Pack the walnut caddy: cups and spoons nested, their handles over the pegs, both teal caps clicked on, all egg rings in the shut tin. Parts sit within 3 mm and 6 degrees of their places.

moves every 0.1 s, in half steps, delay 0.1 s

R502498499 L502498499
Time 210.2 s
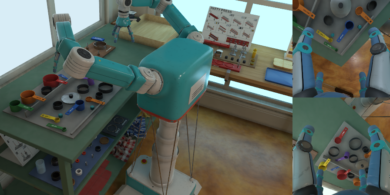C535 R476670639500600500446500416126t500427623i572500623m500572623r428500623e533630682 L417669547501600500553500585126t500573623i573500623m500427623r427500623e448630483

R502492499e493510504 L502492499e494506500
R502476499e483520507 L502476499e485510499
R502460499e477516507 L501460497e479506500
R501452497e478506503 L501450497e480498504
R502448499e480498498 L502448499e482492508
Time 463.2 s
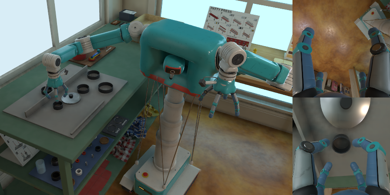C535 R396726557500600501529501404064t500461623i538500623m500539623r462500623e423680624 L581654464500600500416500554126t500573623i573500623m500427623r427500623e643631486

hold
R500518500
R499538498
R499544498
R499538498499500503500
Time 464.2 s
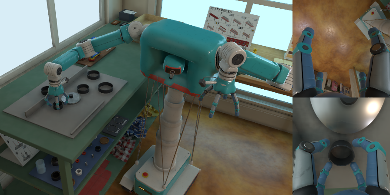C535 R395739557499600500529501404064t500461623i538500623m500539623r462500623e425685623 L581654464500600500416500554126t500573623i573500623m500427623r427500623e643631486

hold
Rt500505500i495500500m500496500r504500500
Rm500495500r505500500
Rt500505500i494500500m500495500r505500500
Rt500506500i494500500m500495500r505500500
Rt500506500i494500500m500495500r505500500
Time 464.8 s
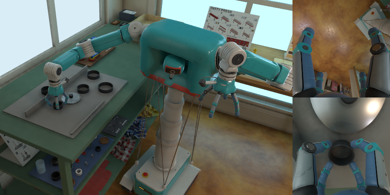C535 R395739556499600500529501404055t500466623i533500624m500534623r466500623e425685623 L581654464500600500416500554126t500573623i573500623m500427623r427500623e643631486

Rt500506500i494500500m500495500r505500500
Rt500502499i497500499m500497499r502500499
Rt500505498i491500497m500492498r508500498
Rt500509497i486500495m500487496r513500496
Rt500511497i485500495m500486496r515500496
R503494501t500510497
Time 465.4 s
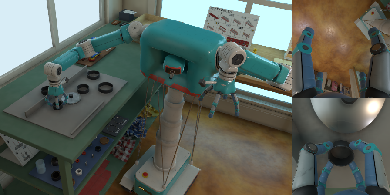C535 R395739556499600500529501404049t500469623i530500623m500532623r468500623e425685623 L581654464500600500416500554126t500573623i573500623m500427623r427500623e643631486

R501476502m500486496
R501454504
R504428511
R505412522
R506412544
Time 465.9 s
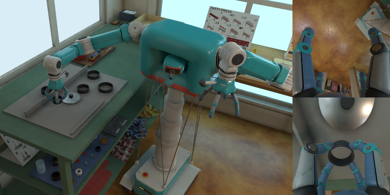C535 R396727558499600500529500404048t500470623i530500623m500531623r468500623e424681624 L581654464500600500416500554126t500573623i573500623m500427623r427500623e643631486

R511426568
R516454589
R518480601
R517494604e512466608
R517498606
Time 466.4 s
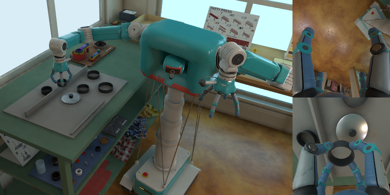C535 R399714579499600500529500404048t500470623i530500623m500531623r468500623e422673644 L581654464500600500416500554126t500573623i573500623m500427623r427500623e643631486

R519498605
R519498603e533420596
R516496587
R513498567
R511500560e530482547
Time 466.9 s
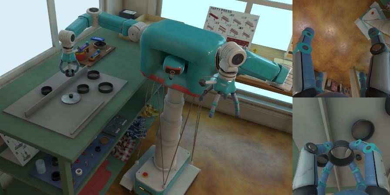C535 R403714605499600499529500404048t500470623i530500623m500531623r468500623e429655671 L581654464500600500416500554126t500573623i573500623m500427623r427500623e643632486

R511500568501500497500e532540555
R514500588e545560569
R516498602
R517498606
R515494606
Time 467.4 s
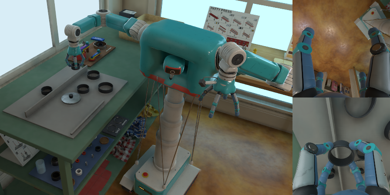C535 R407714628500600499529500404048t500470623i530500623m500531623r468500623e441662689 L581654464500600500416500554126t500573623i573500623m500427623r427500623e643632486

R517498606
R517498604
R517498604
R517498606501500502500e577506543
R517498606
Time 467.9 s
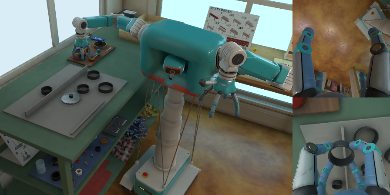C535 R411714657500600500529500404048t500470623i530500623m500531623r468500623e462670704 L581654464500600500416500554126t500573623i573500623m500427623r427500623e643632486

R517498606
R517498604
R517498604e557522513
R517498604e551524509
R517500604
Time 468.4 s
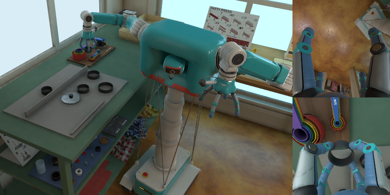C535 R416714686499600500529500404048t500470623i530500623m500531623r468500623e481672712 L581654464500600500416500554126t500573623i573500623m500427623r427500623e643631486

R517498604
R515498605e533500506
R515498605e523512501
R517498604e519508500
R517498604
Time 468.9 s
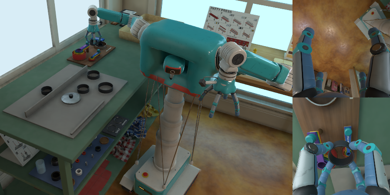C535 R420714715499600499529500404048t500470623i530500623m500531623r468500623e491674714 L581654464500600500416500554126t500573623i573500623m500427623r427500623e643632486

R517500604
R517502604e496500499
R515514598e486510496
R513538586
R508550565
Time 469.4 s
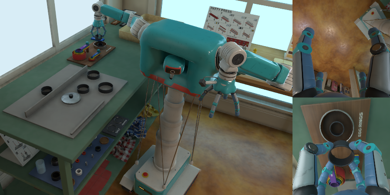C535 R425717743500600499529500404048t500470623i530500623m500531623r468500623e491673714 L581654464500600500416500554126t500573623i573500623m500427623r427500623e643632486

R505550534
R501536510503500501500
R501516502
R500502500
hold
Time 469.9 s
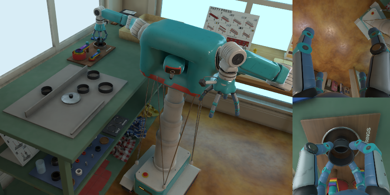C535 R426727749499600500529501404048t500470623i530500623m500531623r468500623e489676713 L581654464500600500416500554126t500573623i573500623m500427623r427500623e643631486

hold
hold
hold
R499498498
hold
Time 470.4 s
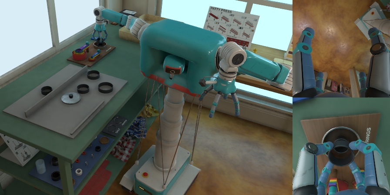C535 R426727749499600501529501404048t500470623i530500623m500531623r468500623e489676713 L581654464500600500416500554126t500573623i573500623m500427623r427500623e643631486

hold
hold
R501512502
R501526504
R501528504
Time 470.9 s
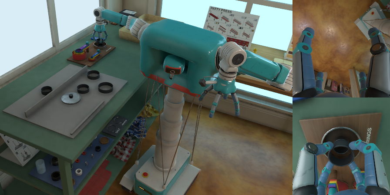C535 R426729749499600501529501404048t500470623i530500623m500531623r468500623e489677713 L581654464500600500416500554126t500573623i573500623m500427623r427500623e643631486

R500524500
R502522499
R500520500
R500512500
hold
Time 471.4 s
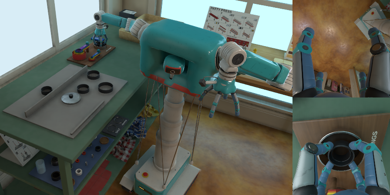C535 R426736749499600500529501404048t500470623i530500623m500531623r468500623e488680712 L581654464500600500416500554126t500573623i573500623m500427623r427500623e643631486

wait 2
Rt500505498i493500498m500493498r507500498
Rt500499500i499500500m500499500r501500500
Rt500498500i501500500m500502500r498500500
Rt500497500i503500500m500503500r497500500
Rt500497500i504500500m500504500r496500500
Rt500497500
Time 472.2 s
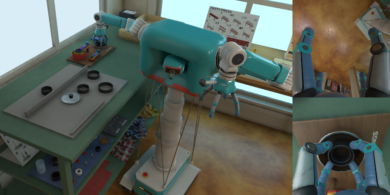C535 R426736749499600501529501404053t500467623i532500624m500534623r466500623e488680712 L581654464500600500416500554126t500573623i573500623m500427623r427500623e643631486

Ri503500500m500502500r499500500
hold
Rt500499500
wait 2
R500476500t500492500i508500500m500507500r493500500
R499452498
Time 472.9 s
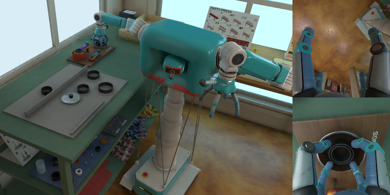C535 R426735749499600500529501404059t500464623i536500623m500536623r464500623e488680712 L581654464500600500416500554126t500573623i573500623m500427623r427500623e643631486

R497426490t500494500r493500500
R492412475
R483420449499500498500
R473442423
R468468407500498500500
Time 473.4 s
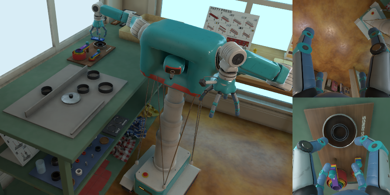C535 R423716741500600501529501404072t500457623i543500623m500543623r457500623e490673714 L581654464500600500416500554126t500573623i573500623m500427623r427500623e643631486

R465488398e485522492
R464498396499498498500e473528488
R462500397e467520488
R462498397498498501500e462516487
R465498398498498501500
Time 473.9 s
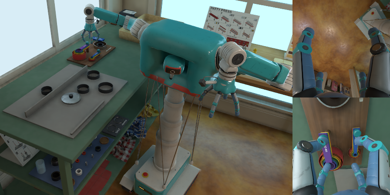C535 R413714713500600501530501405073t500457623i543500623m500543623r457500623e484677712 L581654464500600500416500554126t500573623i573500623m500427623r427500623e643632486

R465498398
R462498397500498500500e448496483
R464498396e444480484
R465498398497498499500
R465498398497498499500e440482475
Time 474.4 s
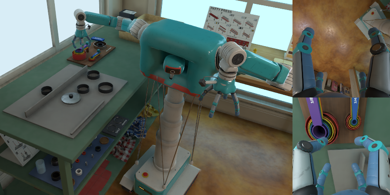C535 R403714684500600501532501405073t500457623i543500623m500543623r457500623e471677708 L581654464500600500416500554126t500573623i573500623m500427623r427500623e643631486

R463498398e436472472
R465498398500498500500e434478465
R465498398e434484458
R462496397498498501500
R462496397
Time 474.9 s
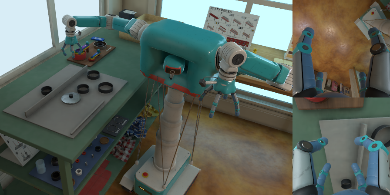C535 R393714656500600501534501406073t500457623i544500623m500543623r457500623e453671698 L581654464500600500416500554126t500573623i573500623m500427623r427500623e643632486

R465498398500498500500
R465498398
R466498400498498501500
R466498402
R466498408
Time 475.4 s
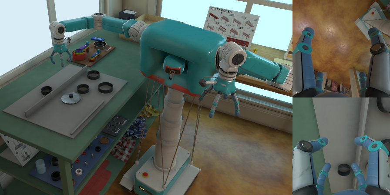C535 R383714627500600501535501406073t500457623i544500623m500543623r457500623e435665680 L581654464500600500416500554126t500573623i573500623m500427623r427500623e643632486

R466496408
R467500404498498501500e460520410
R466502400498496501500
R467518404
R470540413
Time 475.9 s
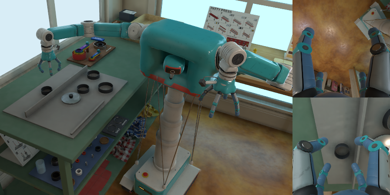C535 R374715601501600500537500407073t500457623i544500623m500543623r457500623e424668656 L581654464500600500416500554126t500573623i573500623m500427623r427500623e644631486

R479550442
R491546473
R500530494
R501512502
hold
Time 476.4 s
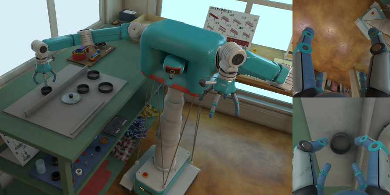C535 R370726590501600501537500407073t500457623i544500623m500543623r457500623e422676640 L581654464500600500416500554126t500573623i573500623m500427623r427500623e644631486

hold
R501510497
R499524498501500502500
R499528498
R500526500
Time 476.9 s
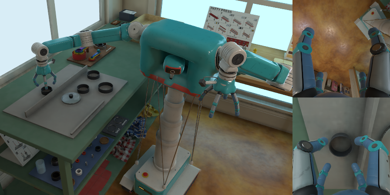C535 R370730590500600501537501407073t500457623i544500623m500543623r457500623e422677640 L581654464500600500416500554126t500573623i573500623m500427623r427500623e643631486

R501528502
R501528502
R500526500
R501520502
R503510501
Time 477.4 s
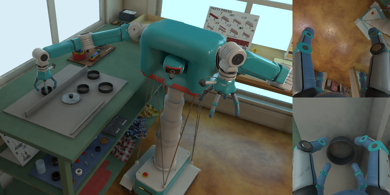C535 R370738589500600501537501407073t500457623i544500623m500543623r457500623e423681638 L581654464500600500416500554126t500573623i573500623m500427623r427500623e643631486

hold
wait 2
Rt500505500i495500500m500495500r505500500
hold
Rt500505500m500495500r505500500
Rt500505500i495500500m500495500r505500500
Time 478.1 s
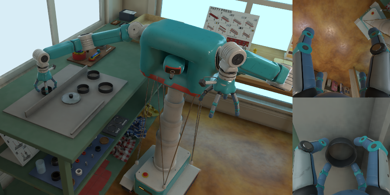C535 R370739590500600501537501407067t500460623i541500624m500540623r459500623e423681638 L581654464500600500416500554126t500573623i573500623m500427623r427500623e643631486

Rt500505500i495500500m500495500r505500500
Rt500505500i494500500m500495500r505500500
Rt500502500i498500500m500498500r501500500
Rt500505498i493500498m500493498r507500498
Rt500509498i488500497m500487497r512500497
Rt500511497i485500496m500484496r515500496
R501486502m500485496
R501466502
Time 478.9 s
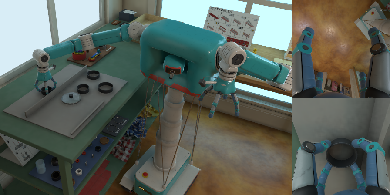C535 R370739590500600501537501407058t500465623i536500623m500537623r464500623e423681638 L581654464500600500416500554126t500573623i573500623m500427623r427500623e643631486

R501440504
R506416511
R510404526
R517408547
R524432568
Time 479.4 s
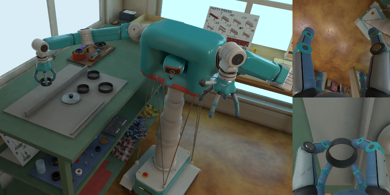C535 R371722592499600501537501407058t500465623i536500623m500536623r465500623e422674644 L581654464500600500416500554126t500573623i573500623m500427623r427500623e643631486

R530462587
R533482595e527454598
R531492589e534440592
R530496581e535458577
R531498578e539484569 Le503500501
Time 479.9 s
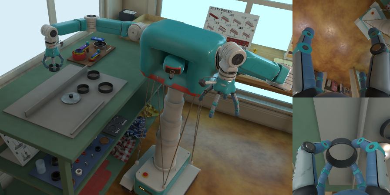C535 R378712614499600500537501407058t500465623i536500623m500536623r465500623e428661668 L581654464500600500416500554126t500573623i573500623m500427623r427500623e643632486

R531500583e540500567
R531500589
R533498596
R535498602
R535496602
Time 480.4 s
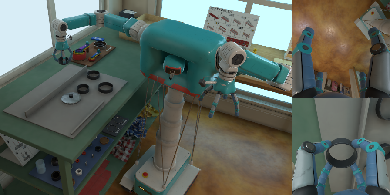C535 R387712637500600500537500407058t500465623i536500623m500536623r465500623e440662687 L581654464500600500416500554126t500573623i573500623m500427623r427500623e643631486

R535496602
R534498600
R537500602
R537498602
R534498600
